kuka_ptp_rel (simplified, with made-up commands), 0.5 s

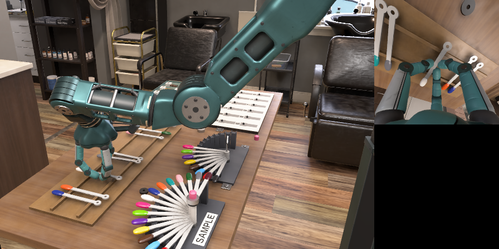R joints -4 34 64 -40 -105 -84, 551 -38 932, 0 0 -100, 17 98 0, 9, tips 0 -15 152, 10 6 150, -10 6 150. Torso joints 790. Base. Camera 208 641 1401, 16 -90 -42, -98 -18 0

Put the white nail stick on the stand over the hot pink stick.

PTP_REL {A1 6.02, A2 -15.75, A3 32.34, A4 -6.34, A5 -7.68, A6 -14.28}
GRIP(0.0)
SET_thumb({thumb_x 0.0, thumb_y 0.9, thumb_z -0.9})
SET_index({index_x 1.0, index_y -1.0, index_z -0.1})
SET_middle({middle_x -1.3, middle_y -1.4, middle_z 0.9})
